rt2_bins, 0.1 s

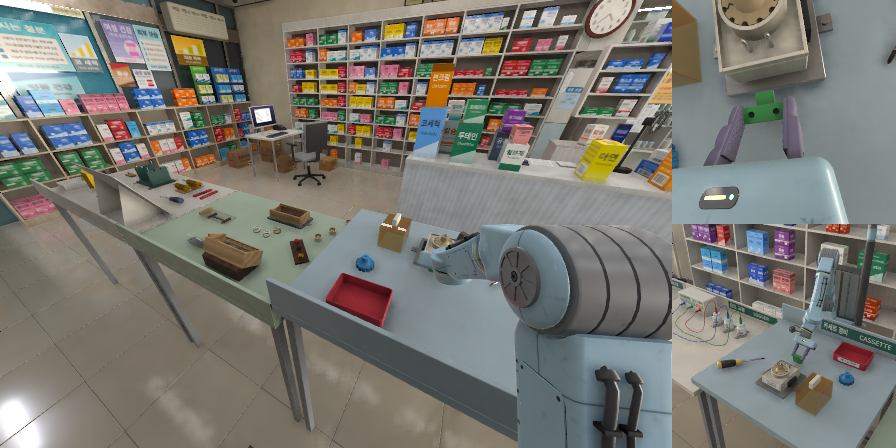R 645 167 67, 76 -1 -64, -1 -100 1, 43. Base. Camera 19 226 552, 75 39 -53, 46 -89 0

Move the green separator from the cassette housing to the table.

0 127 128 122 128 128 128 137 128 128 128
